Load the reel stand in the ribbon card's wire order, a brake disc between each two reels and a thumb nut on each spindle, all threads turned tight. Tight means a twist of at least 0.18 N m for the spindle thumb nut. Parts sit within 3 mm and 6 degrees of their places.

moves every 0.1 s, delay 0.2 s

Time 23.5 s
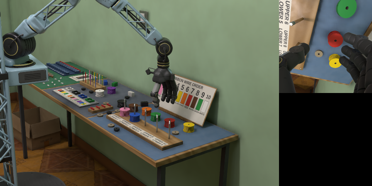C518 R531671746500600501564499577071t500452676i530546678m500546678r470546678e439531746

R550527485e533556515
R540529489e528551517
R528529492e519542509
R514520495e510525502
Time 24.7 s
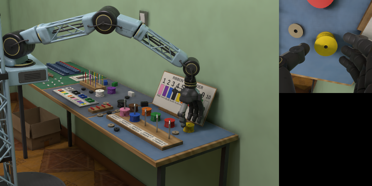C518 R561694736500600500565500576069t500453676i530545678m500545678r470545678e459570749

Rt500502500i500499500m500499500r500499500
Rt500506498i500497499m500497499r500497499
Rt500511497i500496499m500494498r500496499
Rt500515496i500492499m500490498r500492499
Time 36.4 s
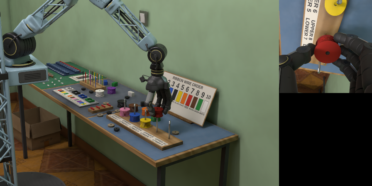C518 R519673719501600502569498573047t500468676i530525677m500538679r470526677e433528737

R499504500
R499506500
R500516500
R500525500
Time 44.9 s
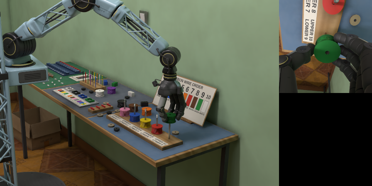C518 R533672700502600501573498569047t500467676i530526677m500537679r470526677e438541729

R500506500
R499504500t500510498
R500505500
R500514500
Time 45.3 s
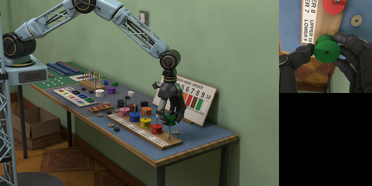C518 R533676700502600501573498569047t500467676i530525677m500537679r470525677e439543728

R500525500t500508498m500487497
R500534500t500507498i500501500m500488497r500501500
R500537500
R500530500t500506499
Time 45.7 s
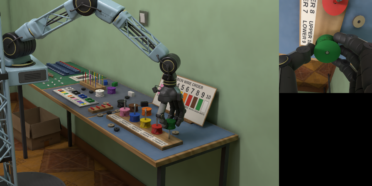C518 R533682700501600501573498569047t500467676i530525677m500537679r470525677e441546728

R500519500m500486497
R500508500t500508498m500485497
Rt500509498
Ri500499500r500499500
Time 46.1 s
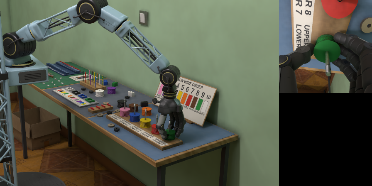C518 R533694700501600501573498569047t500467676i530526677m500537679r470526677e445554726

hold
Rt500506499m500489498
R500501500500501500500t500502499i500501500m500496499r500501500
Rt500499500m500501500
Ri500502500r500502500
Rt500499500i500502500m500501500r500502500
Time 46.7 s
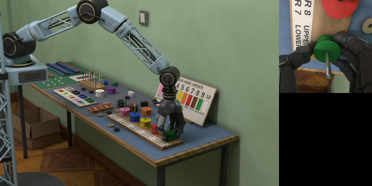C518 R533695700502600501573498568048t500466676i530525677m500538678r470525677e445554727

Rt500499500i500502500r500502500
Rt500497500i500504500m500503500r500504500
Rt500492500i500509501m500506500r500509501
R499497501t500490500i500513501m500509500r500513501
R496485505t500492500i500512501m500506500r500512501
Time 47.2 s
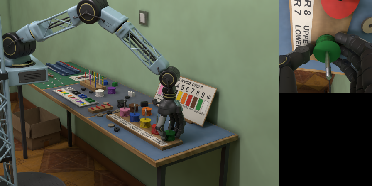C518 R533695700502600501573498568052t500464676i530528677m500540679r470528677e445554727

R493469511m500502500
R488453520m500499499
R484447527499500501500m500498500
R484452526499500502500m500497500
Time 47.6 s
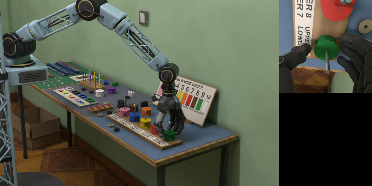C518 R532689702502600501573498568067t500456676i530541678m500547679r470541678e443548728

R487463521m500497500
R493481510
R498493503
hold
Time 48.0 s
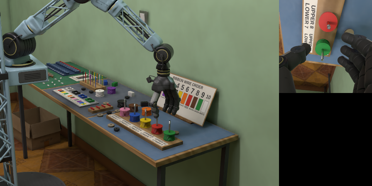C518 R526669712501600499574500568065t500455676i530542678m500544678r470542678e435531736

hold
Ri500501500r500501500
Rt500493502i500513502m500507502r500512502
Rt500477505i500535502m500522504r500535501
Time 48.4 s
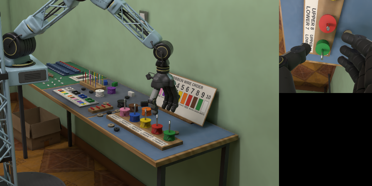C518 R525668712500600500573500568064t500455676i530542678m500543678r470542678e434530737

Rt500462502i500559493m500533502r500562491
Rt500460498i500559485m500539498r500565481
Rt500471496i500541484m500528496r500548478
Rt500485497i500522487r500524485
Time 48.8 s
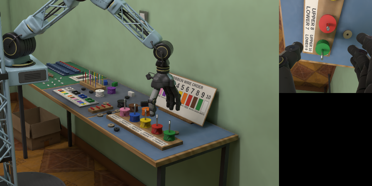C518 R525668712500600500573500568115t500430680i530586678m500568682r470588677e434530737

Rt500493497i500515489r500510492
Rt500497499i500510491r500505496
R499500501t500500499m500499500r500502498
R497497505t500504500m500495500
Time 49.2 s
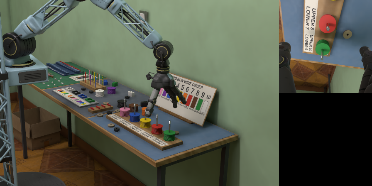C518 R525668712500600500573500568152t500409677i530621660m500590678r470623658e434530737

R494495509t500508500m500492500
R490495516t500510500m500490500
R486498522t500510499m500490499
R484501528t500509499m500489499
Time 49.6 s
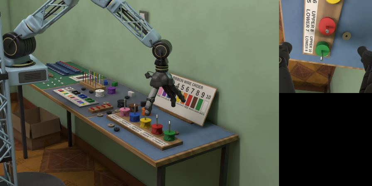C518 R524667715500600500573500568146t500414677i530619662m500583679r470624657e433528738

R481503531t500507499m500489499
R480504532t500506499m500489500
R480505532t500506500m500489501
R480506532t500507500m500489501
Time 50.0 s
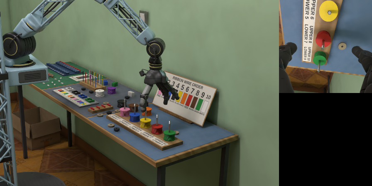C518 R516667727501600500574500568121t500424676i530619662m500569678r470625657e430523743

R480507532t500508500m500489500
R480506532501501501500t500509500m500489500
R480506532t500509500m500489500
R480507532t500509500m500489495
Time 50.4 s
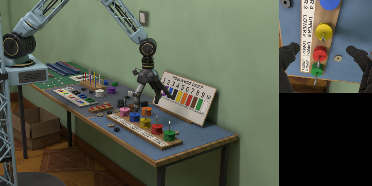C518 R508670740500600500574500568101t500432676i530619662m500556678r470625657e428517750

R480507532500500500500t500509500m500488490
R480507532t500509500m500489485
R480508532t500510500m500490487
R480508532t500509499m500496493
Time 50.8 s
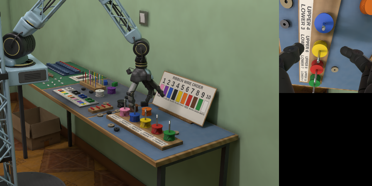C518 R500673753500600500574500567076t500441676i530619662m500541671r470625657e426514757

R480507532t500510494m500496496
R480507532t500511489m500497498
R480507532t500511485
R480507532t500510487
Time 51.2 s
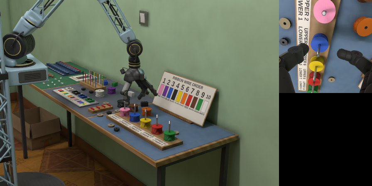C518 R491676767500600500574500567057t500453673i530619662m500533661r470625657e425511764

R480507532t500507495m500498499
R480507532t500501504i500503497m500492498r500496504
R481507532t500496502i500505495m500500501r500501500
R480507532501501500500t500499499m500500501
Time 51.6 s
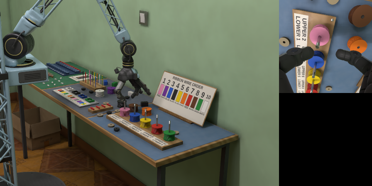C518 R483679780500600500574500567042t500465660i530619662m500531660r470625657e424510772

R480507532t500503496i500504496m500497499r500499501
R480507531t500500496i500506494m500502500r500500499
R480508532t500503498r500501499
R480508532i500505496r500502498
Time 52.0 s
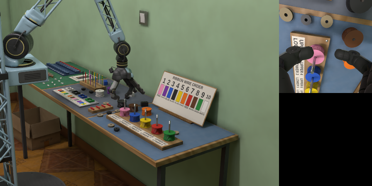C518 R474682794501600500575499566040t500464660i530618663m500527659r470623658e423509781

R480507532i500505496r500505496
R480507532i500505496r500504496
R480508532i500504496r500502498
R481508532
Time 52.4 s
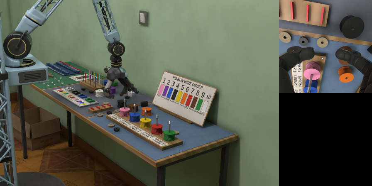C518 R466685807501600500575499566041t500466658i530622660m500531660r470624658e422509791

R481508531i500503497
R480509531i500504496
R481510531
R483510528
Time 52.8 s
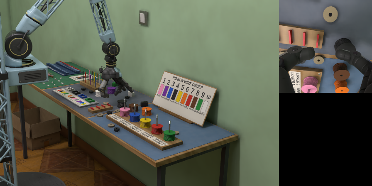C518 R457689820500600500575500566041t500466658i530621660m500531660r470625657e420510802

R486510523i500505496
R489509516
R493509511i500503497
R496505506
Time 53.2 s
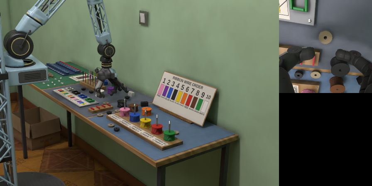C518 R451693831501600500575500566041t500466658i530624658m500531660r470625657e419513813

R499502502
hold
hold
R500509500
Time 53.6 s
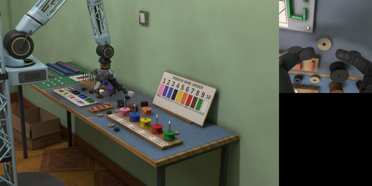C518 R449695833500600500575500566041t500466658i530625656m500531660r470625657e420514816

R500518499
R500523499
R500520500
R500515500
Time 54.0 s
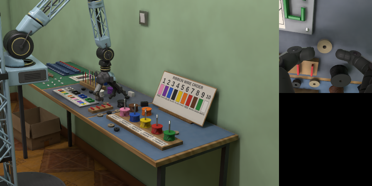C518 R449700833500600500575500566041t500466658i530625656m500531660r470625657e422517817

R500510500
hold
hold
hold
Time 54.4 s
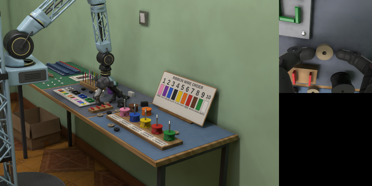C518 R449705833500600500575500566041t500467658i530625656m500531660r470625657e427523820

R500501500500501500500t500504500m500497500
Rt500508500m500493500
Rt500511500m500490500
Rt500511500m500489500
Rt500498500i500499501m500499500
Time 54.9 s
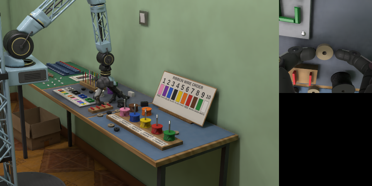C518 R449705833500600500575500566036t500469658i530625656m500528660r470625657e427523820

Rt500498498i500496504m500496497r500496503
Rt500500497i500493506m500493496r500493506
Rt500502498i500493506r500493506
Rt500505499i500492506m500492498r500492506
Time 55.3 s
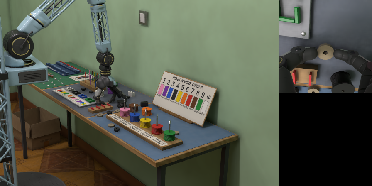C518 R450705833500600500575500566031t500472659i530625657m500527661r470625657e427523820

R499499499i500492506r500492506
R500492498i500492506r500492506
R502483495500497501500i500492506r500492505
R507472489500487501500i500492505r500492505
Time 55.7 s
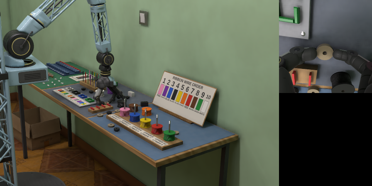C518 R450705833501600500575499566030t500471657i530618663m500525659r470618663e427522820

R512466481499475500500i500492505m500492497r500492505
R515468474499468500500i500492505r500492505
R516474472500466500500i500492504r500492505
R517478471500466500500i500494503r500492504
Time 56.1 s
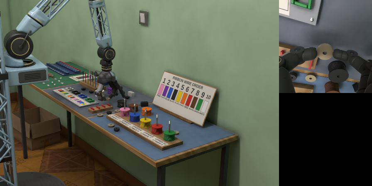C518 R452695828500600500562499579030t500471658i530607670m500525660r470607670e422515811

R517481472499467500500
R517483473499467500500i500496502
R517485472500467501500i500496502r500497501
R517485470500467500500
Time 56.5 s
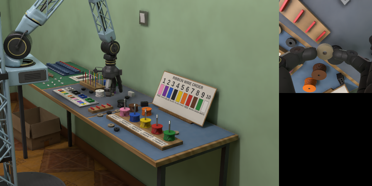C518 R459685817501600500516500599030t500471658i530599674m500525660r470598675e421509792

R517486470500466500500
R517486471500466500500
R518487470500466500500
R518487468499466500500
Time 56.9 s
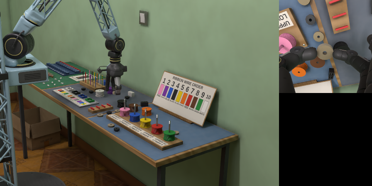C518 R466678805500600500467500595030t500471658i530596676m500525660r470595676e420507773

R519487468499465500500
R520488467500464500500
R518493469500471500500
R514498475500483500500
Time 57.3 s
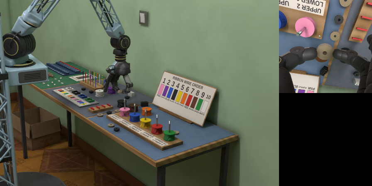C518 R474673792500600500425500567030t500471658i530596676m500525660r470595676e419508755

R508501487500493500500
R503501495
hold
hold
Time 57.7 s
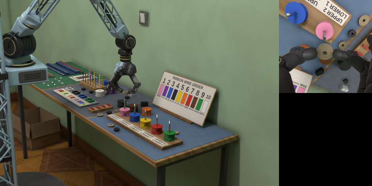C518 R480671782499600501409499542030t500471658i530596676m500525660r470595676e418511743

R497506494
R494513488
R495514490
R498511496
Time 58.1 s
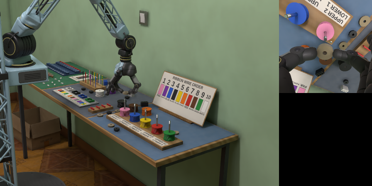C518 R480672781500600500409500542030t500471658i530596676m500525660r470595676e418512743

R500509500
R500508500
hold
R500501500
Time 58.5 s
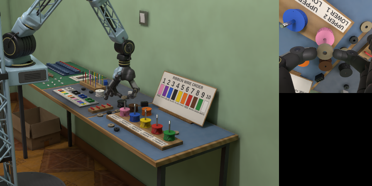C518 R478677778500600500409499542030t500471658i530596676m500525660r470595676e420514742

hold
hold
R500504500
R500508500
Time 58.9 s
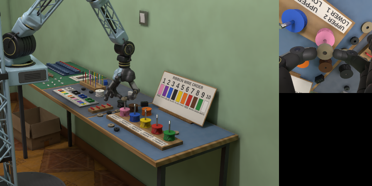C518 R478678778500600500409500542030t500471658i530596676m500525660r470595676e421514742

R500509500
R500506501
R500504500
R500506500
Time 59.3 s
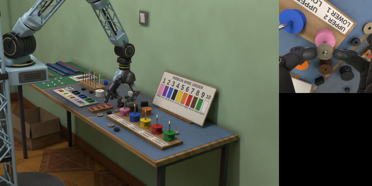C518 R479681778500600500409499542030t500471658i530596676m500525660r470595676e423516742

R500515500
R500523500
R500524500
R500518500
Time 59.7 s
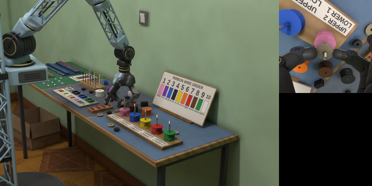C518 R478686778500600500409499542030t500471658i530596676m500525660r470595676e426518743

R500509501
hold
hold
Rt500504499i500499500m500494498
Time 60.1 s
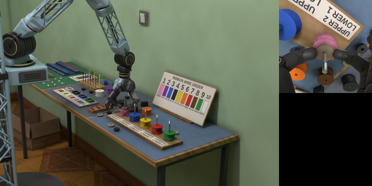C518 R478692778500600500409499542030t500471658i530596676m500525660r470595676e431522745

Rt500501499m500498499
Rt500499500i500501500m500501500
Ri500501500
Rt500499500
Rt500499500m500501500
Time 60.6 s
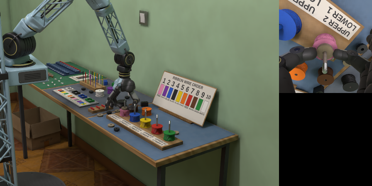C518 R478692778500600500409500542031t500471658i530595676m500525660r470595676e431522745

R500497500t500496500m500503500
R500494500t500495500m500505500
R500491500t500496500i500505497r500506497
R499488500t500499500i500516491r500516491
R499485500500504500500i500520487r500517491
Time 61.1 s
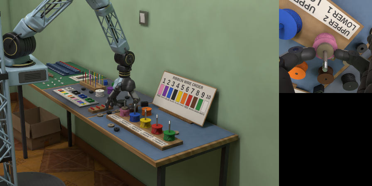C518 R479691778500600500409500542038t500467658i530596676m500529660r470595676e430522744

R499483500500511499500i500516490r500516490
R500481500501523499500i500514489r500514490
R499478500501534499500i500510492r500512491
R498477501501540499500r500509493
